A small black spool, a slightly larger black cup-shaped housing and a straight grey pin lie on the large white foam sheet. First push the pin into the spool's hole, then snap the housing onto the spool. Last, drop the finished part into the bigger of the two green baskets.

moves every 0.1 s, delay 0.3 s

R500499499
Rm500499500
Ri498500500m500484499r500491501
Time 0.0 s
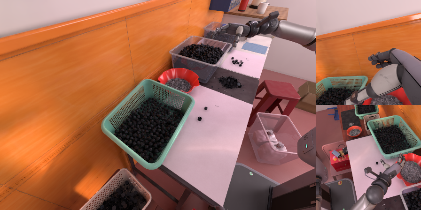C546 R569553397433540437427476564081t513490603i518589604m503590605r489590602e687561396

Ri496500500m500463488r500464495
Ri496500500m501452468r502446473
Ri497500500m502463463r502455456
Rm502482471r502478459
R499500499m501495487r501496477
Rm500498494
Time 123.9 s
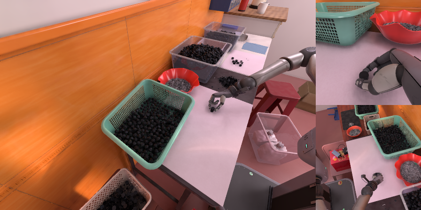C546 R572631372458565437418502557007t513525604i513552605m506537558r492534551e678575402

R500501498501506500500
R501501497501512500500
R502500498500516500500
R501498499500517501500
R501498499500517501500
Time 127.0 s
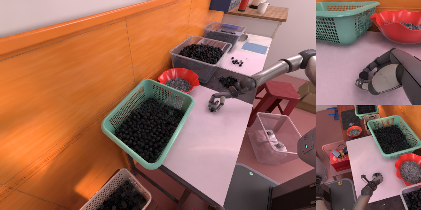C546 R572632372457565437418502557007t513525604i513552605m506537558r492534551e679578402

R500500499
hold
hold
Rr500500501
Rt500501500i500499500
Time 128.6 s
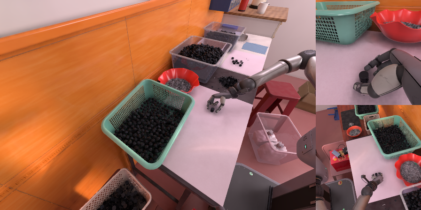C546 R572632372457565437418502557020t513517604i513561605m506537560r492534554e679579402

hold
R500495499
R500490499501500500500
R500484499504500499500
R500481499507500498500
R500481498512499497500
R500484497517499496500
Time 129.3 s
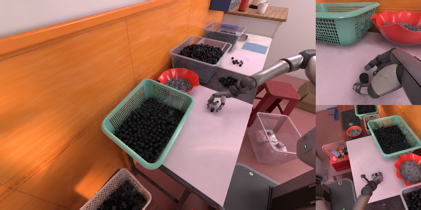C546 R572630372457565438418501557021t513516604i513562605m505537562r492534556e679578402

R500488498520499496500
R500489498522499496500
R500490497522499496500
R500490497522499496500
R500491496522499495500
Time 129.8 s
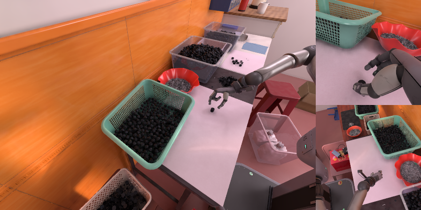C546 R573624372462580454417493556021t513516604i513562605m505537562r492534556e679573401

R500491497522499495500
R501491496522498495500
R501491497522498496500
R501491496522499496500
R500492497522499496500e479482493
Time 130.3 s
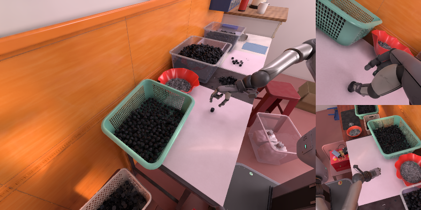C546 R573620372469594483415481550021t513516604i513562605m505537562r492534556e673566400

R500492496522499496500e479482493
R500493497520499496500e479483492
R500494497516499496500e483486493
R500496498511499497500e487490494
hold
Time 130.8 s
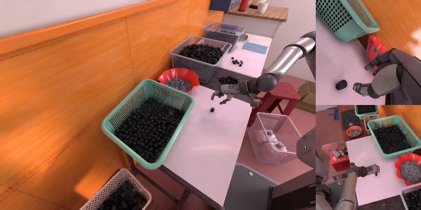C546 R574617372476596516413471540021t513516604i513562605m505537562r492534556e664557398

R500499499503500500500
R500500499501500500500
hold
hold
hold
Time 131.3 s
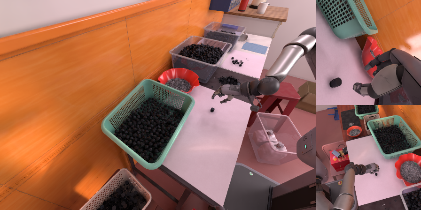C546 R574615372479594528412469535021t513516604i513562605m505537562r492534556e659553396

Rt513504501i500507500m500499505r500499501
Rt534522494i501526497m499507526r500500515
Rt543540481i506547485m498543543r497519539
Rt532554467i508548478m498581527r495562541
Rt504555461i507531482m500582502r493585514
Rt489538472i505515488r496571490
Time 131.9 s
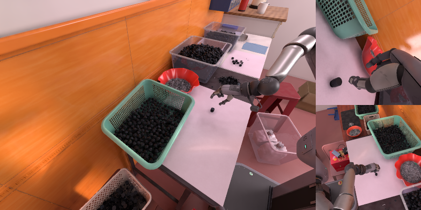C546 R574615372479594528411469535019t534526604i513577605m505537577r492533563e659553396

Rt490517488i502504497r500528488
Rt497501501i498492508m500502498r501505495
Rt497488508i493467521m499466515r501480511
Rt490476511i492441523m500426503r503444508
Rt479466506i496434512m501419474r505423481
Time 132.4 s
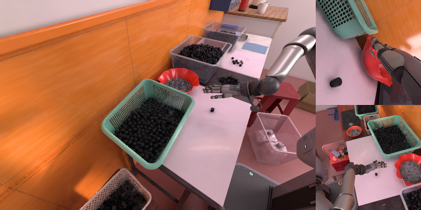C546 R574615372479594528411469535023t550585564i522618584m504624590r486615588e659553396

Rt473464497i499453502m502445458r505438461
Rt479473495i500478498r503471459
Rt487484495
Rt493492498i500499500m500500496
Rt496498498i501497499r500500497
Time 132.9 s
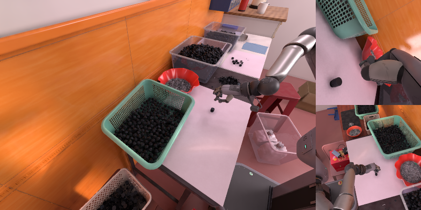C546 R574615372479594528411469535000t528549572i514544606m505538570r491535570e659553396

R499504499t499499499
R499511498t499499498
R498521498
R498527498i500499500
R498525499
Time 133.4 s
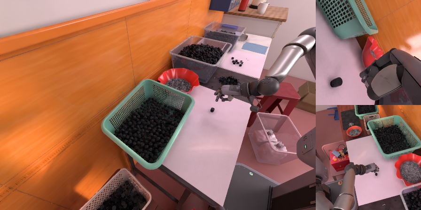C546 R574616372479594528412469535000t518538569i515541605m505537562r492534556e659553396

R498519498
R499511499
hold
hold
hold
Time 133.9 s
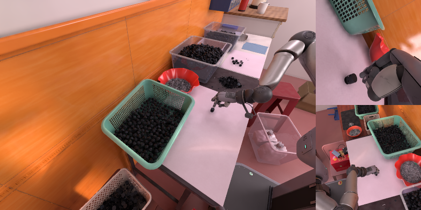C546 R573626372479594528411470535000t518537567i515540605m505537562r492534555e653557397

R499500499
R499502499
R499504499
R499505500
R499505500
R500505500
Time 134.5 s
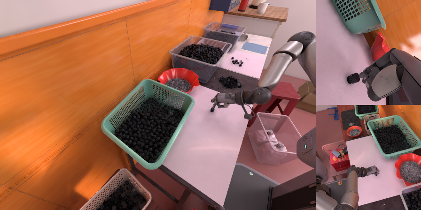C546 R573628372479594528411469535000t518537567i515540605m505537562r492534555e652557397

hold
R501503499
hold
Ri500499500
hold
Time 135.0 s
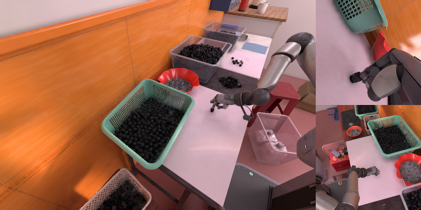C546 R573629372478593528412469535000t518537567i515541605m505537562r492534555e651558397

hold
hold
R500503500
R501504499
R501505499
R502505499i499500500
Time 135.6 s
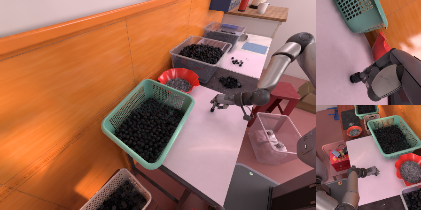C546 R573629372478593528412469535000t518537567i515540605m505537562r492534555e651558397

R502506500
hold
Ri500497499
hold
hold
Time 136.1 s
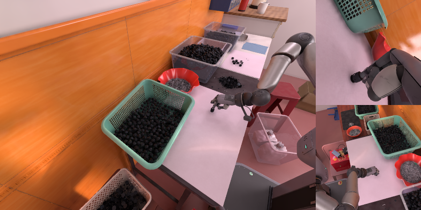C546 R573629371478593528412468535000t518537567i514542605m505537562r492534555e651559397

Ri500496499
hold
R501506500i500496498
R502506500
Ri500496498
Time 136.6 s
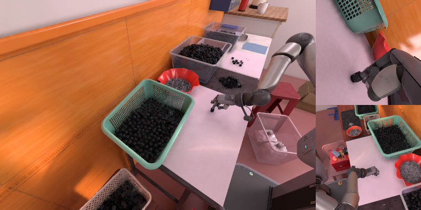C546 R573629371478593528412468535000t518537567i514542605m505537562r492534555e651559397

hold
Ri500497499
Ri500497499
hold
Ri500499499
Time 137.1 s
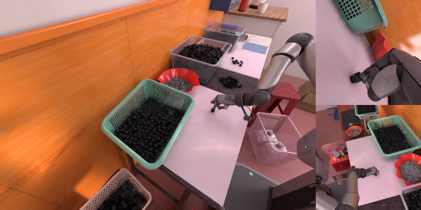C546 R573630371478593528412468535000t518537567i515539604m505537562r492534555e651559397

hold
R501505500
R501504500
R501503500
R501501499i499500500
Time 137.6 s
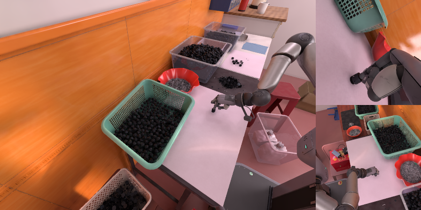C546 R573630372478593528412468535000t518537568i515538604m505537562r492534555e651559397

R501499499i500501500
R500497499e503501501
R500496500
R500496500i499504501
R500496499i499503501
hold
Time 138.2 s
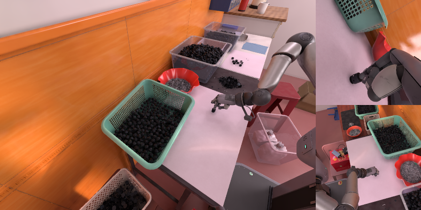C546 R574629372479594528412469535000t518537568i515538604m505537562r492534555e652559397

Ri500501501
hold
Ri500502501
hold
R499498499i500501500
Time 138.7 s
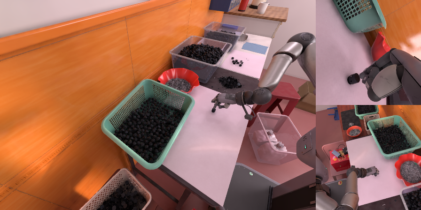C546 R574628372479594528411469535000t518537568i515539604m505537562r492534555e653558398

R500495499500501500500
R500491499498502501500
R501488500495505501500
R501487501492508502500i499501501
R501489501489512503500
